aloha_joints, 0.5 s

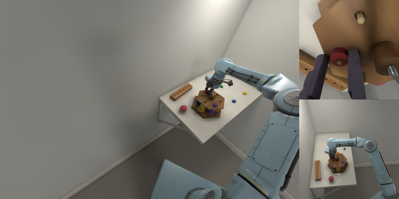R joints 22 62 64 77 152 -89 124, 664 90 107, -1 2 -100, -82 -57 -1, 31. Torso joints 522. Base. Camera 10 218 656, 59 28 -76, 43 -90 0
[0.390, 1.074, 1.121, 1.338, 2.650, -1.545, 2.167, 0.43, 0.522, 0.000, 0.000, 0.000]

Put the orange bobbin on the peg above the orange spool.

[0.363, 1.131, 1.108, 1.079, 2.708, -1.692, 2.043, 0.48, 0.522, 0.000, 0.000, 0.000]
